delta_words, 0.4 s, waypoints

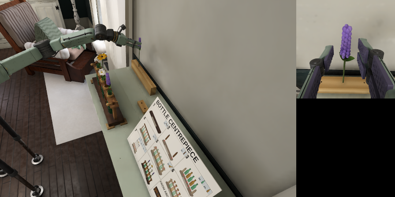R -44 521 1050, 83 41 37, 42 -4 -91, 42. Base. Camera 781, 4 70 71, 100 -6 0

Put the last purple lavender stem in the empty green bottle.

R right 23 up 1 away 10 tipaway 0 close 30
